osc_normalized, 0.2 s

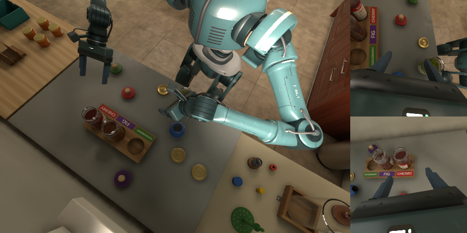R 553 -164 1054, 63 29 -72, 43 -90 1, 86. L 395 107 1019, 0 -65 -76, -100 0 0, 86. Base. Camera 594 319 1571, -29 -26 -92, -73 68 4

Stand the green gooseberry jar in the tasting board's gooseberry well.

[0.000, 0.000, 0.000, 0.000, 0.000, 0.000, -0.57, -0.271, 0.088, 0.005, 0.020, 0.002, -0.196, -0.56, 0.000, 0.000, 0.000]
